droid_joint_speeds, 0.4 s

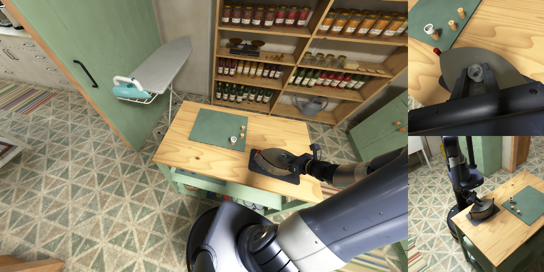R joints 23 38 112 76 49 39, 473 0 913, 44 61 -66, 81 -58 1, 25. Torso joints 508. Base. Camera 5 189 1524, 51 29 -81, 49 -87 0

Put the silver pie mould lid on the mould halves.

[0.01, 0.02, -0.01, 0.00, 0.03, -0.02, 1.00, 0.000, 0.000, 0.000, 0.000]
